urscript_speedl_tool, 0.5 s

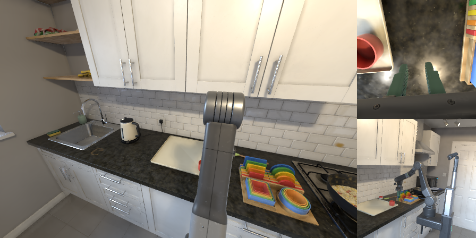R 277 551 575, 1 100 0, 94 -1 -33, 28. Base. Camera 691, 0 40 92, 100 0 0

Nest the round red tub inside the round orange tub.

speedl(in_tool([0.031, -0.203, -0.008, 0.00, 0.00, 0.00]), a=5)
rq_move(191)
set_base([0.000, 0.000, 0.000])
